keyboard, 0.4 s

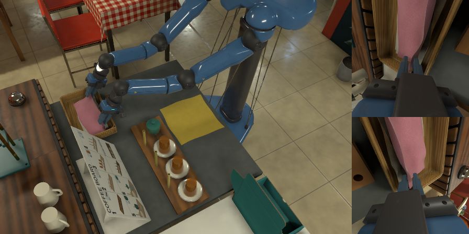R -420 1274 1078, -48 84 -26, -74 -54 -40, 16. L -328 1274 905, -48 84 -25, 74 54 40, 16. Base. Camera 2130, 2 81 59, 100 -3 0

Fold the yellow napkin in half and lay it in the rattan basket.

R> d4 r11 w3 z2 L> d5 r11 w2 z4
